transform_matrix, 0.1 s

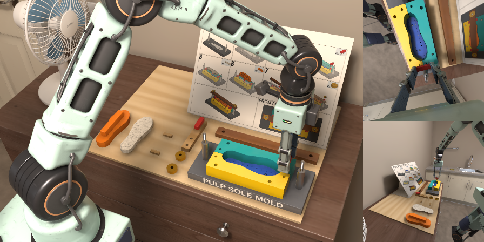R 407 -349 126, 0 0 -100, 100 -4 0, 43. Base. Camera -317 -475 896, 65 36 -67, 42 -90 -8
matrix: 0.041 0.999 -0.001 0.407 0.999 -0.041 0.003 -0.349 0.003 -0.001 -1.000 0.126; gripper: 0.043
base: 0.000 0.000 0.000

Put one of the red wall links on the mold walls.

matrix: 0.042 0.999 -0.001 0.407 0.999 -0.042 0.003 -0.349 0.003 -0.001 -1.000 0.124; gripper: 0.034
